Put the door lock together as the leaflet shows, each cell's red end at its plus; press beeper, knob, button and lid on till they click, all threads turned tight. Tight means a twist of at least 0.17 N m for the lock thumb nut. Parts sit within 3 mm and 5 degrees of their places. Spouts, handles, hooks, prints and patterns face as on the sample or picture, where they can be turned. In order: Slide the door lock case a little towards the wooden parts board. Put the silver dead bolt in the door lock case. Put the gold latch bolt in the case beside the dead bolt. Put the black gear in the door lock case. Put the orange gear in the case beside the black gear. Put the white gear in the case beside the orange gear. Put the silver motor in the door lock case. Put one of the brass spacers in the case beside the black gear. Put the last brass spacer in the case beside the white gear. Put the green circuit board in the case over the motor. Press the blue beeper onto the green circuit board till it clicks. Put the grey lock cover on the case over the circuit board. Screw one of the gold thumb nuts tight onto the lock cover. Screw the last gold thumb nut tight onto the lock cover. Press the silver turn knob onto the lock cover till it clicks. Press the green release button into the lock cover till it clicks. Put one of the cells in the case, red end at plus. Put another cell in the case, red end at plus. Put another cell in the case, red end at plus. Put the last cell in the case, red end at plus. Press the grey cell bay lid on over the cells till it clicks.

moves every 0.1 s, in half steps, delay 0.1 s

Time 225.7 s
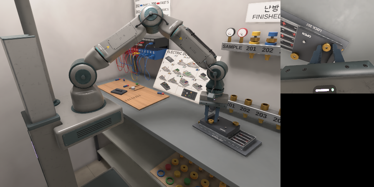C524 R579616421500600500406500533029e514507453

R502498501500386500500
R500500500500386500500
R500500500500386500500
R502498501500388500500
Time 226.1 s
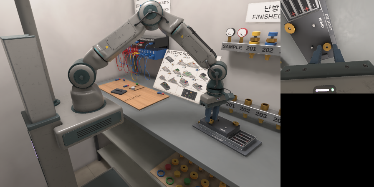C524 R579616421501600500417501444029e513503443

R502498501500388500500
R503498499500386500500
R501500498502386501500
R501500498500388500500
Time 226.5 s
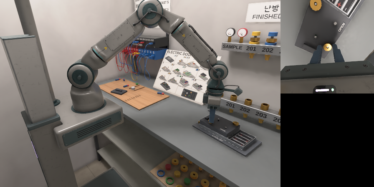C524 R579616421501600500484500401029e512501435

R500500500500388500500
R500500500500386500500
R501500498500386500500
R499500497500388500500
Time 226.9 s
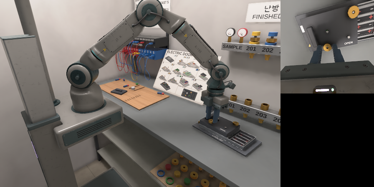C524 R579616420501600500553500416029e511501429

R497500501500388500500
R499500502500386500500
R500502500500388500500
R500510500500398500500
